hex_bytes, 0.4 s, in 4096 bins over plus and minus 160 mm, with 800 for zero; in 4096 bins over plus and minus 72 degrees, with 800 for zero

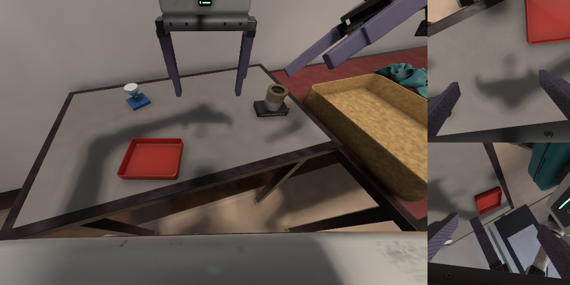R 176 129 273, -78 55 -31, -5 -55 -83, 128. L -13 197 297, 0 100 0, -100 0 -2, 128. Camera 363, 0 81 59, 100 0 0

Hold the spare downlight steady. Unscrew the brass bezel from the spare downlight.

75C52593E9669709BA000800800800800800800000
